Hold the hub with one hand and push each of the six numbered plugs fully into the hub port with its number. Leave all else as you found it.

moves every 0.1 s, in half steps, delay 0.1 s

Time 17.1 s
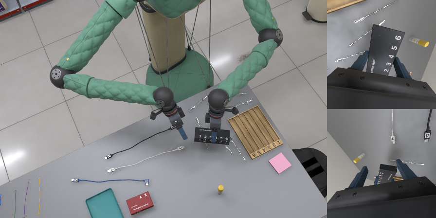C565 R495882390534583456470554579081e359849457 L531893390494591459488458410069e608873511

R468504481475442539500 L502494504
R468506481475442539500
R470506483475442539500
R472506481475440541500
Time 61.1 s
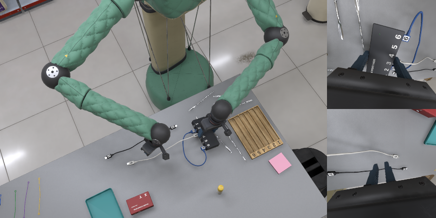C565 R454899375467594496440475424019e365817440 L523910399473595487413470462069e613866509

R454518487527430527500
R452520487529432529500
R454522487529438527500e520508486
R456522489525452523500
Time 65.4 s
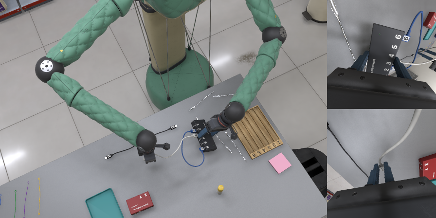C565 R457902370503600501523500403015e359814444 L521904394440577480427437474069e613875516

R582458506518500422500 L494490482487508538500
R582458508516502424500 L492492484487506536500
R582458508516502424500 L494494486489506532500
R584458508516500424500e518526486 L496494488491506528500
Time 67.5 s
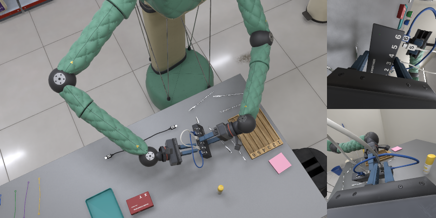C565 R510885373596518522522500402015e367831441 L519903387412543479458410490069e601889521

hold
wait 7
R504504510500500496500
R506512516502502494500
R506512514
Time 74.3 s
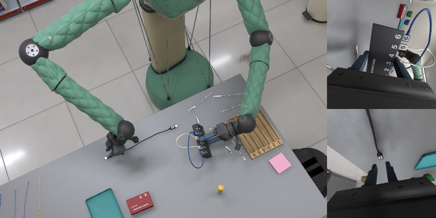C565 R405911378451585480538500408025e345803459 L519903387412543479458410490069e601889521

R504508504500498500500
R506520506500496500500
R506530506
R506532506
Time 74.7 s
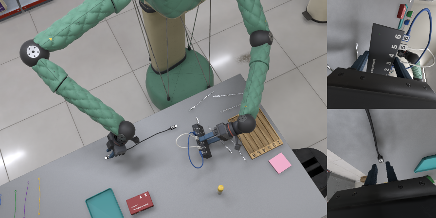C565 R406914378452585479540500408025e345804459 L519903387412543479458410490069e601889521

R506528506
R502516504
R500508504
R500502504
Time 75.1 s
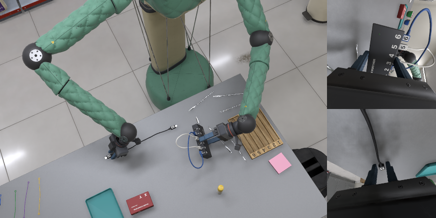C565 R407920378452585479540500408025e347808457 L519903387412543479458410490069e601889521

hold
hold
R500498504500498500475
hold
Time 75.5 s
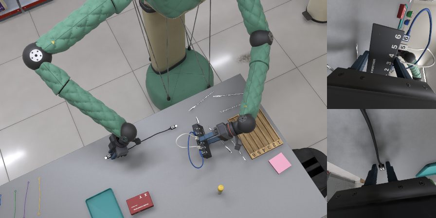C565 R407920378452585479540500408025e347808457 L519903387412543479458410490069e601889521

R500498504500500500500
hold
hold
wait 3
R500478504
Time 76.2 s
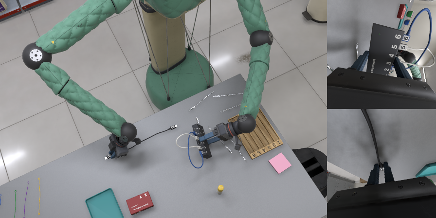C565 R407920379452585479540500409015e347808457 L519903387412543479458410490069e601889521

R498452506
R498422506
R498400506498504498500
R496380508496512496500
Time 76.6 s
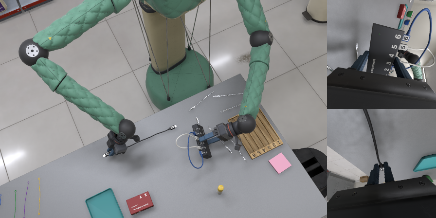C565 R407909379452585479540500408015e345803459 L519903387412543479458410490069e601889521

R494374508492520492500e481460526
R494368506486532484500e477464535 L502494502
R494374506482544478500e479468534 L502492504500500498500
R496378504479556474500 L504492506500498494500e494490488
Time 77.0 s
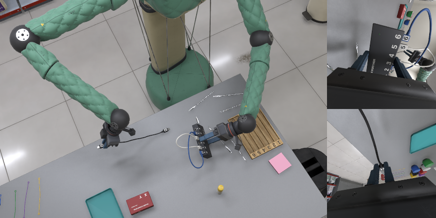C565 R405882380456588480522489403015e339791468 L519903387412543479458410490069e601889521

R498390504479564472500 L508494508502498492500e500492488
R500402504479566472500 L510494508502500492500
R500410504479570472500 L512492508502500490500
R502422504481572472500 L512496510504498488500
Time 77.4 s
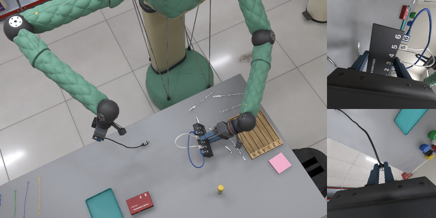C565 R405859380466593485471474408015e335784476 L521903388415549479452413488069e603888521

R502432504485572472500 L512496512504498488500
R502438504487574474500 L512494512502500488500
R504442504489574476500 L514496512502500486500
R506446504491574476500 L514498512504498486500
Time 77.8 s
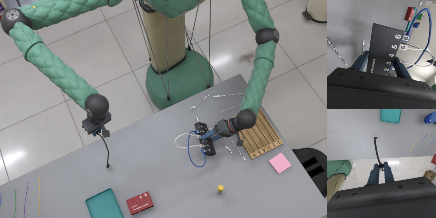C565 R405846381478597490423476441015e333782481 L523903389421558480444418486069e608885520

R508452504493574476500 L514496510504498486500
R510456506496576478500 L514496512504500484500
R510458506498576480500 L514498514504500484500
R512460506502578480500 L516498514504498484500
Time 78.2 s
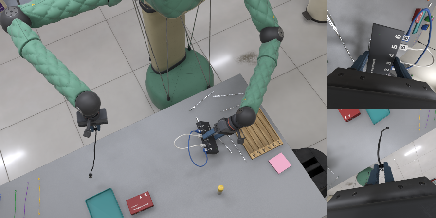C565 R407836381491599494401490493015e332781483 L526903391429567481435426483069e612881519

R514464506504576480500e506516484 L516498512506498484500
R516468506506576482500e506516484 L516498512506498482500
R518472506508576484500e506514484 L516498514504498482500
R522478507512576484500 L518500516504498480500
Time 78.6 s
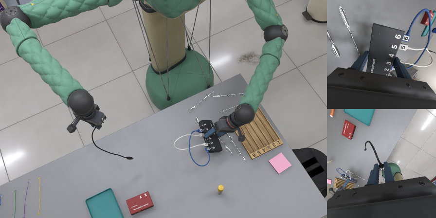C565 R410829381503600500412503548015e332781483 L529904393439577483426436479069e616876518

R528480507514576484500 L520500516505500478500
R538488509516574486500 L522500515507498476500
R554500513516572488500 L524504517507498474500
R580524518512550492500 L524506517505498474500
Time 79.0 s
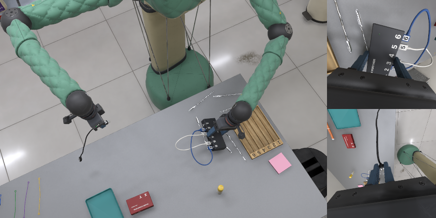C565 R417827382516599505453503588015e332782482 L534906396454587486416451475069e620870516

R599546524508526496500 L520506518505498476500
R607562526 L514504512506498484500
R603570528 L506502506
R599574530
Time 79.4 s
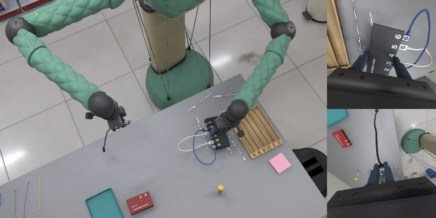C565 R438838387519598507470499595015e336786474 L538908399467594489410466473069e622864513

R595572528
R595574530
R597578530
R597578530
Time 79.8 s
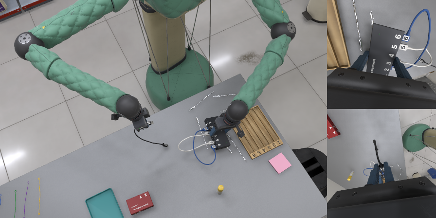C565 R459856392519598507470499595015e343796462 L538908399467594489410465472069e622864513

R595578530
R597578532e561568437
R593576530 L500494504
R593574530
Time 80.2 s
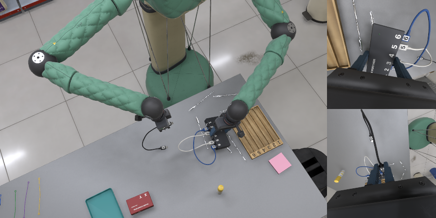C565 R480873398519598507470499595015e353809450 L538908398467594489410465472069e622864513

R593578532
R593578532
R591576532
R581566528
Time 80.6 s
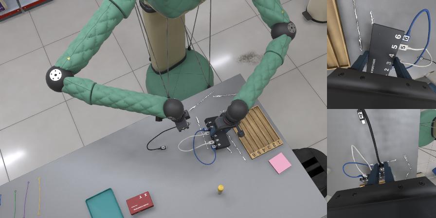C565 R500891404519598507470499595015e367824439 L538908399467594489410465472069e622864513

R565552525
R542530515
R526518511
R512506508e518512492
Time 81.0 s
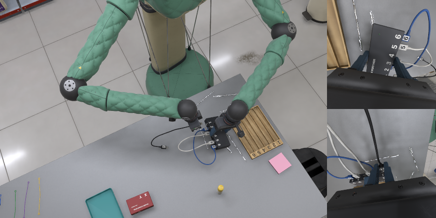C565 R512902408519598507470500595015e379835434 L538908399467594489410465473069e622864513

Re510502494
hold
R500496502500502500500
hold
